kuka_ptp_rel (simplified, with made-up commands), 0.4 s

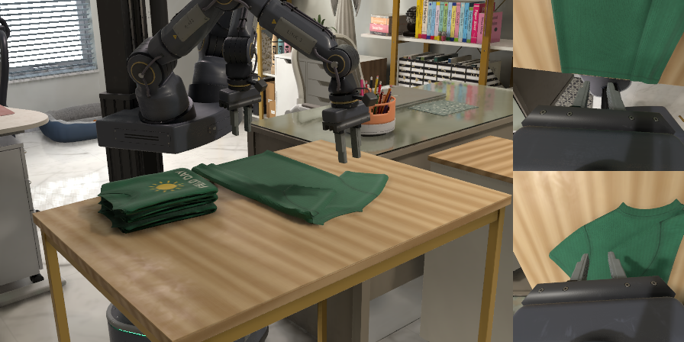R joints -3 54 -17 66 -6 53 26, 625 -263 100, 10 2 -99, -50 -87 -7, 36. L joints -45 54 14 104 -31 51 51, 277 -108 100, -4 10 -99, -50 -86 -7, 32. Torso joints 543. Base. Camera 958 -1603 531, -37 87 -32, 92 38 -3

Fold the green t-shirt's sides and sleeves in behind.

R: PTP_REL {A1 -4.34, A2 7.43, A3 -0.05, A4 -8.59, A5 0.29, A6 5.42, A7 5.67}
L: PTP_REL {A1 4.62, A2 -2.66, A3 -2.47, A4 6.08, A5 -3.15, A6 -7.14, A7 -2.32}
